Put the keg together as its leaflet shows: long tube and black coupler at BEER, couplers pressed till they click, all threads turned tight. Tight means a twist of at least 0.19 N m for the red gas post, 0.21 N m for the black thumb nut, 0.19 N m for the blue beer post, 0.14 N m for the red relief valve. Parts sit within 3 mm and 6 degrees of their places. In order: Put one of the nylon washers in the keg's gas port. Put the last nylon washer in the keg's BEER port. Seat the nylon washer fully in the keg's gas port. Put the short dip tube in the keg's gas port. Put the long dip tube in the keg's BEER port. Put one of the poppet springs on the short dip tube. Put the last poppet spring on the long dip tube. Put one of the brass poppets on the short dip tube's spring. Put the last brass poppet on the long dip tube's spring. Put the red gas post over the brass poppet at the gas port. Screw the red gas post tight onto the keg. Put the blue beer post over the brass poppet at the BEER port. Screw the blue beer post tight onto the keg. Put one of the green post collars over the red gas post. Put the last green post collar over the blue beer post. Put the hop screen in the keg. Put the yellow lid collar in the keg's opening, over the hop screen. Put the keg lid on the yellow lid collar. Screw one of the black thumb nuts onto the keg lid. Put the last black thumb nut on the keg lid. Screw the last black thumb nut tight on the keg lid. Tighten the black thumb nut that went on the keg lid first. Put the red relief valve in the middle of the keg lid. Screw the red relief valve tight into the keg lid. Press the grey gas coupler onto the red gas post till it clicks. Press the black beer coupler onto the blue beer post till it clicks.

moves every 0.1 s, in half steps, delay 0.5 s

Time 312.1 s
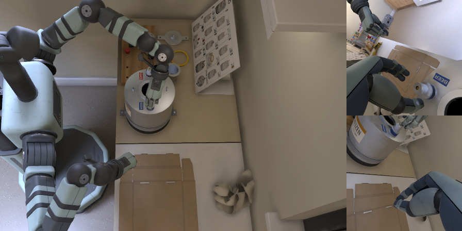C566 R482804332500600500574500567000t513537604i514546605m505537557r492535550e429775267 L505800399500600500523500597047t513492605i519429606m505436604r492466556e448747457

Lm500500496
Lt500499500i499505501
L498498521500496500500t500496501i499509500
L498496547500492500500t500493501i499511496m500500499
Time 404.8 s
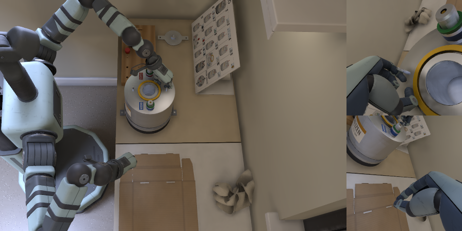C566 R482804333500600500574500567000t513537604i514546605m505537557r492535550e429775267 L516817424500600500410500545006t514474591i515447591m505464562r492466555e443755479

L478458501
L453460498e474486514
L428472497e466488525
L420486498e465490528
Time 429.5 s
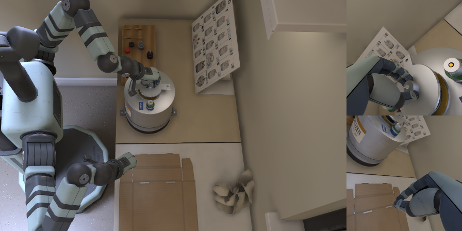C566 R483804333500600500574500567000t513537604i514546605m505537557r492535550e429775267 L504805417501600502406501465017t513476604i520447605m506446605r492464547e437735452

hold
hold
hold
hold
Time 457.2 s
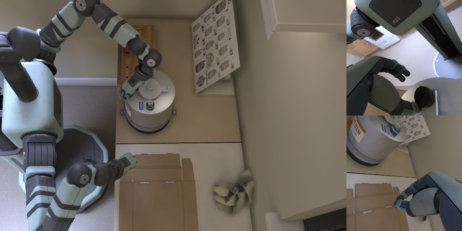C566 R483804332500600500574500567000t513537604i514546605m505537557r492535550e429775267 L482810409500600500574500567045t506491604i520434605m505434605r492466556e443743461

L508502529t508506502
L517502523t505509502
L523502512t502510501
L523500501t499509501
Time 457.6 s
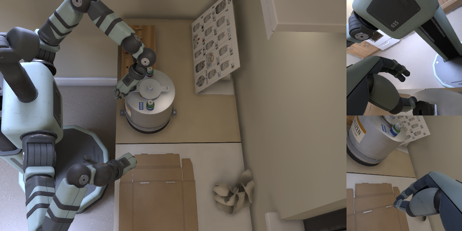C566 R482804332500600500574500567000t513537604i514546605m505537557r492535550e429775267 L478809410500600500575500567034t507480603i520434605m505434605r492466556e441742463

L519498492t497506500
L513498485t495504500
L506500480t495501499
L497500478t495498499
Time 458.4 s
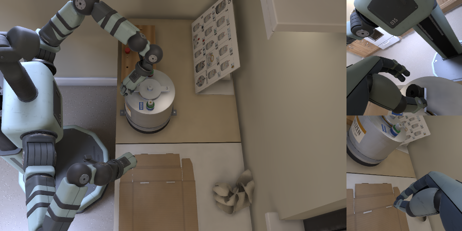C566 R483804333500600500574500567000t513537604i514546605m505537557r492535550e429775267 L484810413500600500574500567047t517493605i520434605m505434605r492466556e443743462

Lt504487500
Lt506489500
Lt507492500
Lt507495500
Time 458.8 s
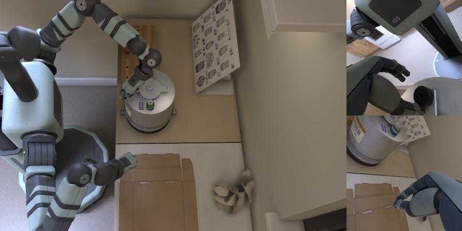C566 R483804332500600500574501567000t513537604i514546605m505537557r492535550e429775267 L482810409500600500574500567050t507496604i520434605m505434605r492466556e443743461

L493500504t507498500
L485500507t507501501
L479500515t507503501
L480500521t506504501
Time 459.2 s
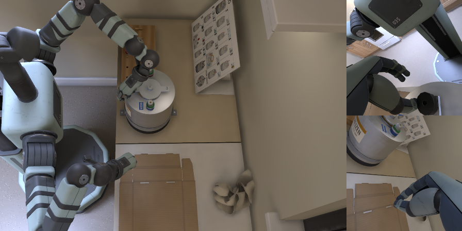C566 R482804332500600500574500567000t513537604i514546605m505537557r492535550e429775267 L481810408500600500574500567038t508484604i520434605m505434605r492466556e443743461

L485502528t506506501
L498502529t504508501
L508500527t502509501
L514500520t499507500
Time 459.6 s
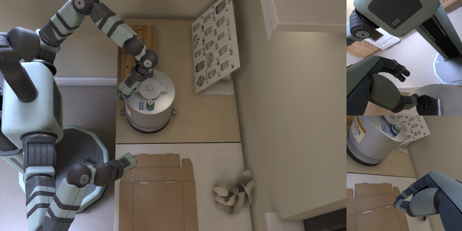C566 R483804332500600500574500567000t513537604i514546605m505537557r492535550e429775267 L479810409500600500574500567035t512481604i520434605m505434605r492466556e442743463

L519500512t497506500
L519500502t496500499
L519498494t496498499
L514498487t495497499
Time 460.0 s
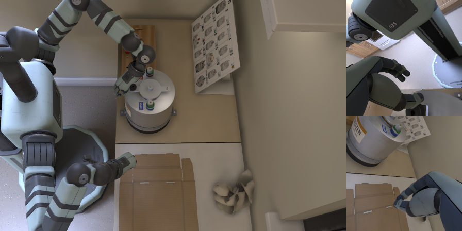C566 R482804333500600500574500567000t513537604i514546605m505537557r492535550e429775267 L478810414500600500574500567039t518485605i520434605m505434605r492466556e440742465

L508500480t495497500
L499500476t494495500
L489498476
L478498480t497491500
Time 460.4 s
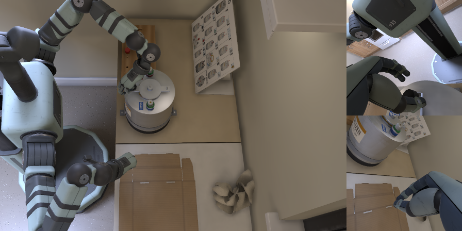C566 R482804333500600500574500567000t513537604i514546605m505537557r492535550e429775267 L483810415500600500574500567045t516491604i520434605m505434605r492466556e442743463

L471498488t499490500
L469500500t503490500
L471500510t505492500
L477500519t507495500
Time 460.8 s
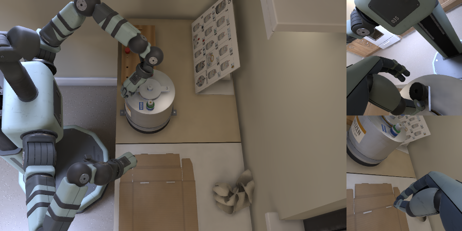C566 R483804333500600500574501567000t513537604i514546605m505537557r492535550e429775267 L485810411500600500574500567047t512493604i520434605m505434605r492466556e444744461

L485500528t508499500
L496500529t508503501
L506500529t507507501
L515502523t505510501
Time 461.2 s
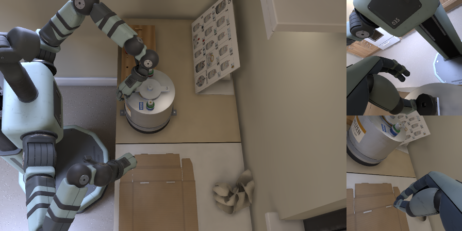C566 R482804332500600500574500567000t513537604i514546605m505537557r492535550e429775267 L480810409500600500574500567037t506483604i520434605m505434605r492466556e442743463

L521502514t502511501
L523502503t499511501
L521500494t497508500
L513498485t496505500
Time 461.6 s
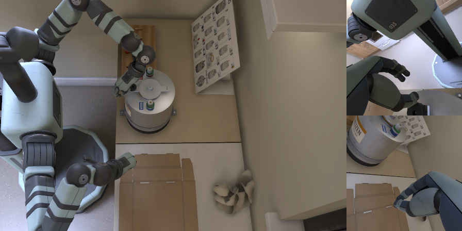C566 R482804332500600500574500567000t513537604i514546605m505537557r492535550e429775267 L478810413500600500574500567032t514478603i520434605m505434605r492466556e440742465

L506498480t495502500
L497500478t495499500
L489500478t494496500
L480500482t495493500
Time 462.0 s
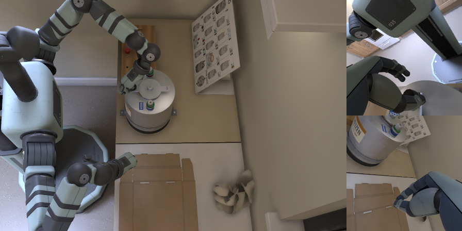C566 R483804333500600500574501567000t513537604i514546605m505537557r492535550e429775267 L484810415500600500574500567044t518490605i520434605m505434605r492466556e442743463

L473498489t497490500
L469498500t501489500
L469498508t505488500
L475500519t509489501
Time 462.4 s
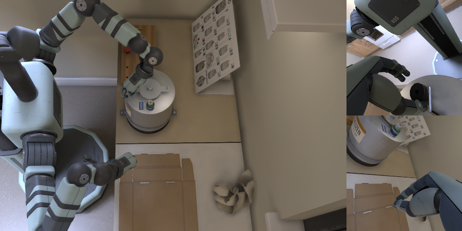C566 R483804333500600500574500567000t513537604i514546605m505537557r492535550e429775267 L485810411500600500574500567051t514497604i520434605m505434605r492466556e444744461

L481500526t511493501
L484500524t511499501e494502520
L487498515t509504501
L489490504t502506500
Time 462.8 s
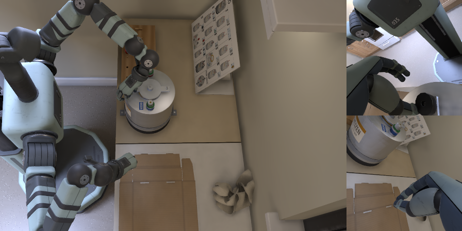C566 R483804332500600500574500567000t513537604i514546605m505537557r492535550e429775267 L480810409500600500575500567043t503489603i520434605m505434605r492466556e442743462

L496478503t498506500
L532476516
L570484531t497502500
L559494527
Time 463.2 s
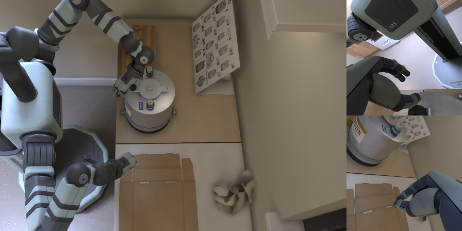C566 R482804333500600500574500567000t513537604i514546605m505537557r492535550e429775267 L477810412500600500574500567035t514481604i520434605m505434605r492466556e440742465

L523498512
hold
hold
hold
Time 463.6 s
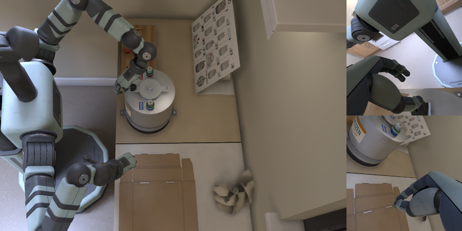C566 R482804332500600500574500567000t513537604i514546605m505537557r492535550e429775267 L481806415500600500574500567041t514487604i520434605m505434605r492466556e439741465

hold
hold
hold
L495498527500492498500t500502500i500499500m500499500
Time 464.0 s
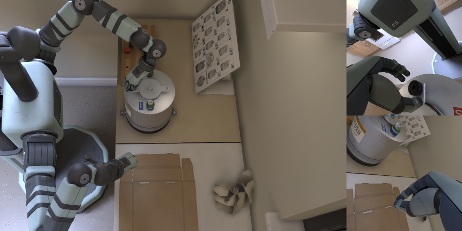C566 R482804333500600500574500567000t513537604i514546605m505537557r492535550e429775267 L487806417500600500574500567042t513488604i520434605m505434605r492466556e442742461

L493498555499484496500t500505500i500496500m500496500
L490502578499476496500
L488510592499470494500t500503500
L490518592499466494500
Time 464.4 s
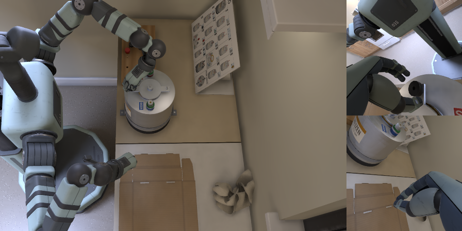C566 R483804332500600500574500567000t513537604i514546605m505537557r492535550e429775267 L487806417500600500574500567042t513488604i520434605m505434605r492466556e442742461

L492526588499464494500
L490532582499464494500e462518561
L489536576499464494500e463524557
L492538571501464494500e463524550
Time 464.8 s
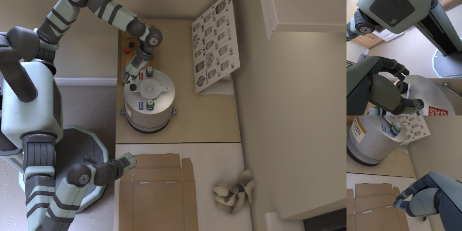C566 R482804333500600500574500567000t513537604i514546605m505537557r492535550e429775267 L486806430502600500564499577049t512492604i520430605m505430605r492466556e437741468

L492540569501464494500
L493544565501464494500
L493546563499464494500
L493546563498466492500
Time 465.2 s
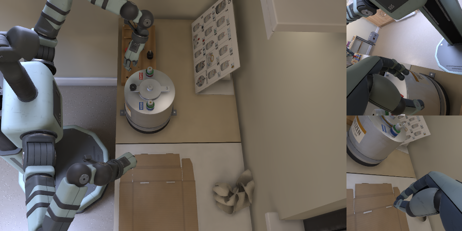C566 R482804333500600500574500567000t513537604i514546605m505537557r492535550e429775267 L484814450507600500538497593050t512492604i520430605m505430605r492466556e425745485

L493548563501466494500
L495548562501464494500
L495548562499464494500
L493550567499464494500e463550536
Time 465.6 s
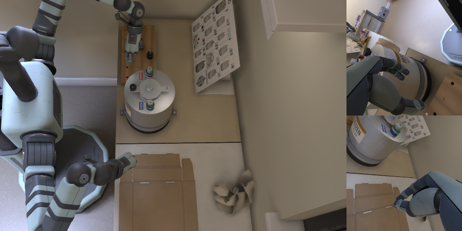C566 R482804333500600500574500567000t513537604i514546605m505537557r492535550e429775267 L483824465511599502511497599050t512492604i520430605m505430605r492466556e417751496

L494552569501464494500
L493556573500464492500
L493556575500466492500
L494556571499468494500
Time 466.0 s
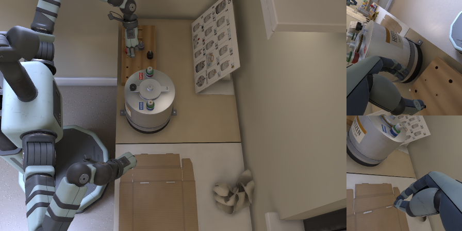C566 R482804333500600500574500567000t513537604i514546605m505537557r492535550e429775267 L482835479514599505484497599050t512492604i520430605m505430605r492466556e409759504

L496554560499474496500
L496548538500486498500
L498536519
L497520507502498500500
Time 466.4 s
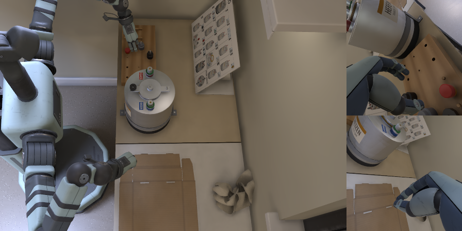C566 R482804333500600500574500567000t513537604i514546605m505537557r492535550e429775267 L480846494517598508460499592050t512492604i520430605m505430605r492466556e402768509

hold
hold
hold
hold
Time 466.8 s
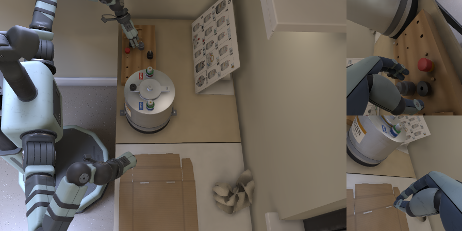C566 R482804333500600500574501567000t513537604i514546605m505537557r492535550e429775267 L479857505517598510447500585050t512492604i520430605m505430605r492466556e399776512

hold
hold
L499498496
hold
hold
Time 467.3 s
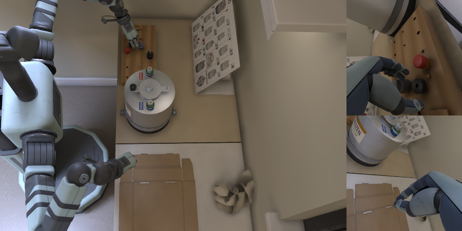C566 R482804333500600500574501567000t513537604i514546605m505537557r492535550e429775267 L479859506517598511446500584050t512492604i520430605m505430605r492466556e399777512

L498498498
hold
L498498498
L496502499t500495500i500504500m500503500
L493510497t500494500i500505500m500505500
L493516497i500505500
L493518497500502498500t500495500i500505500m500505500
L494514499t500496500i500505500m500505500
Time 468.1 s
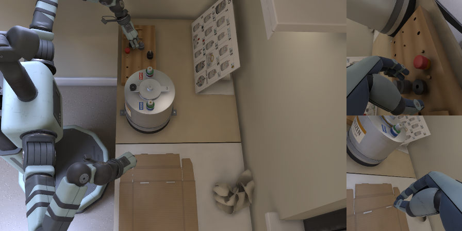C566 R482804333500600500574501567000t513537604i514546605m505537557r492535550e429775267 L479859505517598511446500584050t512492604i520430605m505430605r492466556e400777512

L496510501t500496500i500505500
L498506498t500496500i500505500m500504500
Lt500496500i500505500m500504500
L498500498500502500500t500496500i500505500m500504500
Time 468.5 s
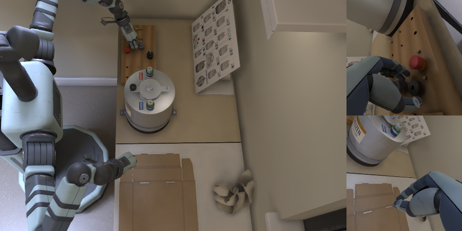C566 R482804333500600500574501567000t513537604i514546605m505537557r492535550e429775267 L478862505518598511447500585039t512486604i520435605m505435605r492466556e399779513

L498500500t500496500i500505500m500504500
L498500500500502502500t500496500i500505500m500504500
Lt500501500i500506500m500504500
L498500500500502500500t500497499i499502499m500501499
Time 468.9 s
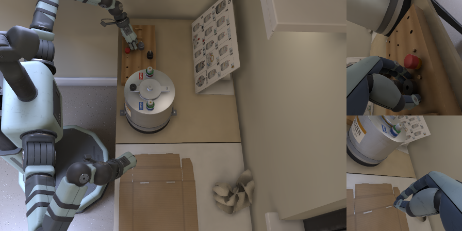C566 R482804333500600500574500567000t513537604i514546605m505537557r492535550e429775267 L478864505518598511447500585029t513482604i520441605m505440605r492466556e400779513

Lt501491498i499504499m500502499r500500498
L496502501502502500500t501484496i499505498m500504498
L498500500t501484496i499506498r500500497
Li499508498m500506498
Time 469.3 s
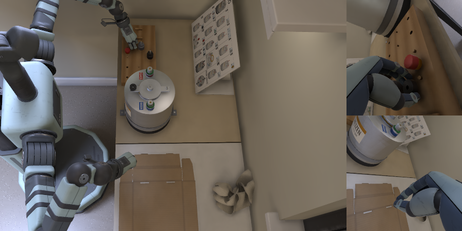C566 R482804333500600500574500567000t513537604i514546605m505537557r492535550e429775267 L478864505518598511448500586023t513480605i520444606m505444605r492466556e400779513

Lr500500498
Lr500500498
L498490500r500500498
L498472500
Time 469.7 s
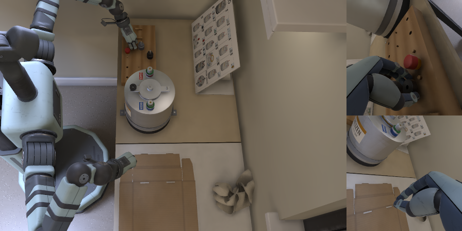C566 R482804333500600500574500567000t513537604i514546605m505537557r492535550e429775267 L478864505518598511450500586021t512478604i520445605m505444605r492466554e401779513

L501448494500498500500t502486496r500500498e484488499
L503430485500494500500
L510420469500490500500
L517416454502488502500r500499498
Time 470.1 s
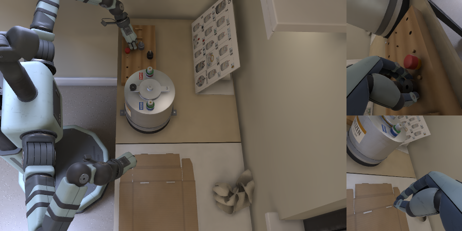C566 R482804333500600500574500567000t513537604i514546605m505537557r492535550e429775267 L478864505518598511450500586021t512478604i520445606m505444605r492466551e401779513

L525418442500484502500
L529426433500482500500
L532432428500482500500
L533436424500482500500t503486496r500499499
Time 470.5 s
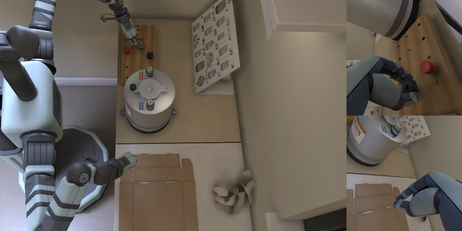C566 R482804333500600499574501567000t513537604i514546605m505537557r492535550e429775267 L479852503518598511447500585021t512478604i520445606m505444605r492466549e397776512

L533440422500480500500
L535442421500480500500
L535442421500480500500
L535442421500478498500e544450454
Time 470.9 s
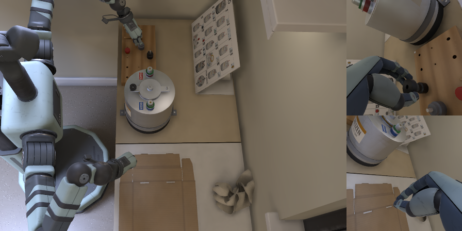C566 R482804333500600500574501567000t513537604i514546605m505537557r492535550e429775267 L487833488515598514436499577021t512478604i520445606m505444605r492465548e399765509

L535442421500478498500e544452448
L537442421500478500500
L537444421500478500500
L536448419500480500500
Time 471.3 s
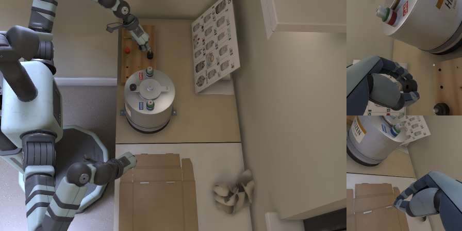C566 R482804333500600499574501567000t513537604i514546605m505537557r492535550e429775267 L495820471513598516425499566021t513478604i520445606m505444605r492464547e407753500

L538452419500480498500
L540456416500480498500
L541466414500482500500
L543478411500482500500
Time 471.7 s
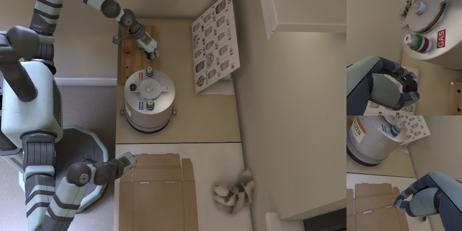C566 R482804333500600500574501567000t513537604i514546605m505537557r492535550e429775267 L503807453511598518415499553021t513478604i520445606m505444605r492464547e417741487

L540500416500484498500
L534522428500488498500
L523536452500492498500
L510538480e531520483
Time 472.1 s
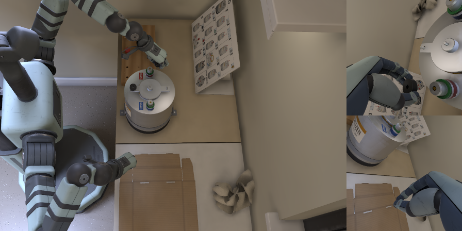C566 R482804333500600500574500567000t513537604i514546605m505537557r492535550e429775267 L513798434508598520408499540021t513478604i520445606m505444605r492464547e427734468

L501528496
L496514503498500500500
hold
hold
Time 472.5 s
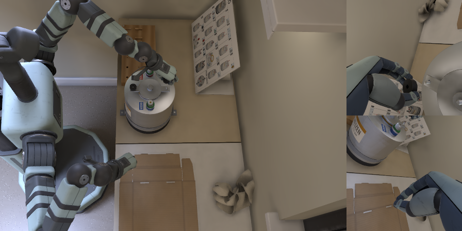C566 R483804332500600500574500567000t513537604i514546605m505537557r492535550e429775267 L520800419506598520405500532021t513478604i520445606m505444605r492464547e435734454

Lt501487496r499499500
hold
hold
hold
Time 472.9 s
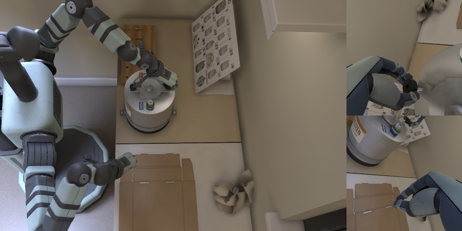C566 R482804333500600500574500567000t513537604i514546605m505537557r492535550e429775267 L521806417506598520405500531021t513478604i520445606m505444605r492464547e439737453

hold
L496498503
L497498505
hold
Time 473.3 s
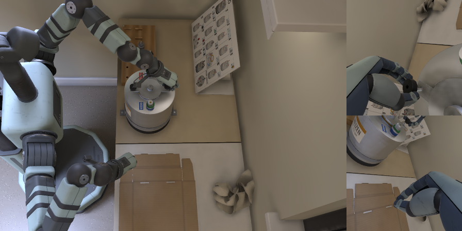C566 R483804332500600500574500567000t513537604i514546605m505537557r492535550e429775267 L521806417506598520405500531021t513478604i520445606m505444605r491464547e439737453

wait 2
L495502503500500498500
L495506503499500496500
L495504503
hold
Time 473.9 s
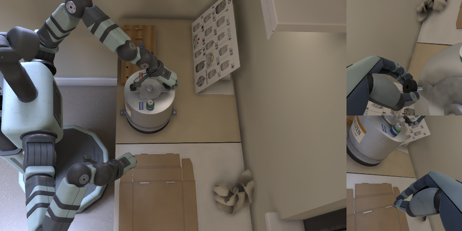C566 R482804333500600500574500567000t513537604i514546605m505537557r492535550e429775267 L521805418506598520405500531021t513478604i520445606m505444605r491464547e438737453

hold
hold
hold
L498498502498500498500
L500498502
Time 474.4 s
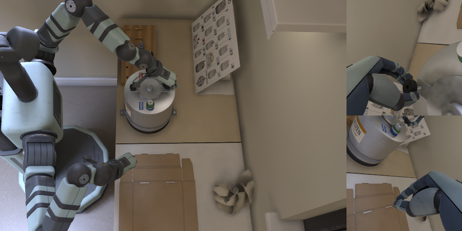C566 R482804333500600500574500567000t513537604i514546605m505537557r492535550e429775267 L520807418508598519405501531021t513478604i520445606m505444605r491464547e438737454

L498500502498500498500
hold
hold
L498498500
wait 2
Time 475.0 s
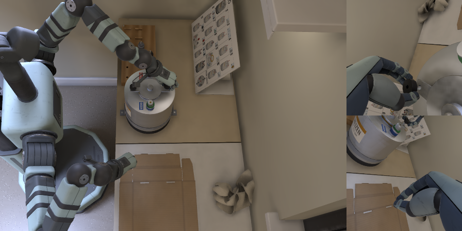C566 R482804332500600500574500567000t513537604i514546605m505537557r492535550e429775267 L521806418508598518405502531021t513478604i520445606m505444605r491464547e438737455

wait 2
L496500503
L496502503
L496502503
L496502501
L498504500
hold
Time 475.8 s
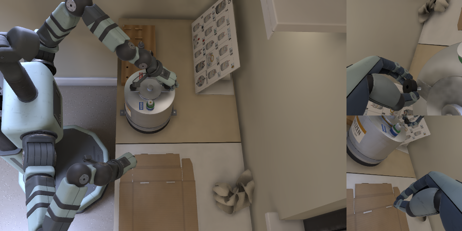C566 R482804332500600500574500567000t513537604i514546605m505537557r492535550e429775267 L521807418509598518405503531021t513478604i520445606m505444605r491464547e438737455

L498502502
L496502503
L496502503
L498502502
